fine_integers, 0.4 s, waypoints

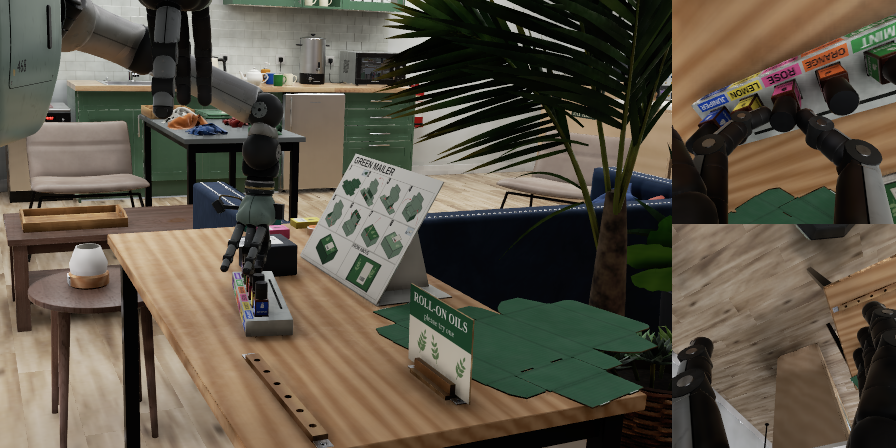R 365 -303 499, 0 0 -100, 0 100 0, 126, tips 0 -75 145, 23 74 147, 0 74 147, -23 74 147. L 417 464 100, -4 -10 -99, 33 94 -10, 20, tips 0 19 145, 23 -103 129, 0 -19 147, -23 -102 129. Base. Camera 487 -1164 566, 5 97 -22, 100 -5 3
36549,-30269,49875,-6,-31397,25,12610,0,-7535,14507,2303,7367,14672,0,7367,14673,-2303,7366,14673,41744,46439,10042,-5260,-30738,1606,2015,0,1931,14542,2303,-10251,12932,0,-1854,14734,-2303,-10242,12940,0,0,0

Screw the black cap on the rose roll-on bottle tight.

36489,-30255,49895,-8,-31405,13,12610,0,-7528,14510,2303,7360,14675,0,7360,14675,-2303,7360,14675,41744,46439,10042,-15423,-26701,1426,165,0,-313,13413,2303,-9340,13682,0,1550,12866,-2303,-9422,13659,-15,-88,6
